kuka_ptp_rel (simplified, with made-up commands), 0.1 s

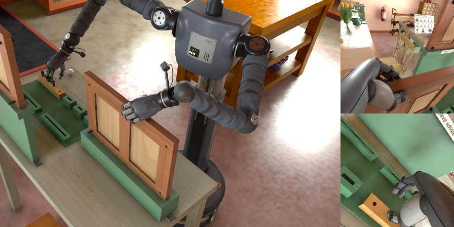R joints 22 103 -71 92 16 0 80, 373 -649 107, 7 -12 -99, 99 -12 8, 36, tips 15 21 125, 23 72 125, 6 72 126, -10 40 66, -22 39 59. L joints 62 19 -41 90 69 -67 45, 599 -40 380, -19 -68 -70, -94 33 -6, 18, tips 17 -31 124, 22 -65 126, 4 -64 124, -13 -62 121, -27 -60 109. Torso joints 834. Base. Camera 1399 510 1194, -69 -33 -65, -51 86 10

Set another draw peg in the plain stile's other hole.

R: PTP_REL {A1 -6.02, A2 0.21, A3 4.18, A4 -2.21, A5 0.79, A6 1.78, A7 2.88}
R: GRIP(36.3)
L: GRIP(3.5)
L: SET_thumb({thumb_x 0.1, thumb_y 0.0, thumb_z -0.9})
L: SET_little({little_x 0.3, little_y 1.2, little_z -0.7})
